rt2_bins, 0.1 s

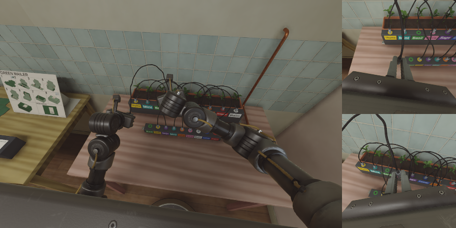R 598 70 287, 81 13 -57, 32 -92 24, 11. L 504 265 216, 72 0 -69, -16 -97 -17, 11. Base. Camera 125 9 733, 62 8 -78, 12 -99 0

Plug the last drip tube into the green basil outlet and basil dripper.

0 137 136 124 125 127 129 254 132 121 124 118 123 134 254 128 128 128
